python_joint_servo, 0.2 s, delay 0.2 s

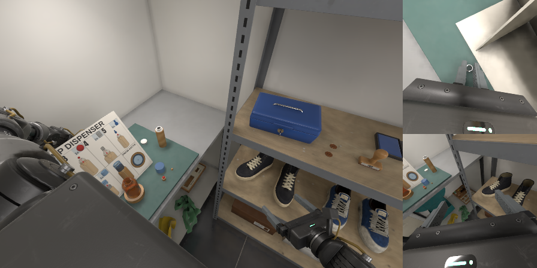R joints 7 23 -25 127 -45 -39 -135, 445 -46 187, 56 71 -43, 78 -62 0, 110. L joints 16 82 -82 53 4 49 -123, 288 736 42, 42 -35 -84, -64 -77 0, 15. Torso joints 841. Base. Head 33 46. Camera 118 44 738, 58 38 -72, 55 -84 0
right.servo_j([0.115, 0.398, -0.441, 2.219, -0.787, -0.689, -2.357])
right.gripper.move(0.110)
left.servo_j([0.275, 1.438, -1.437, 0.932, 0.078, 0.863, -2.155])
left.gripper.move(0.015)
torso.move(0.841)
base.move(0.000, 0.000, 0.000)
head.move(0.578, 0.801)

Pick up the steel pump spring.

right.servo_j([0.114, 0.399, -0.441, 2.220, -0.786, -0.688, -2.357])
left.servo_j([0.283, 1.471, -1.437, 0.975, 0.068, 0.852, -2.156])
left.gripper.move(0.008)
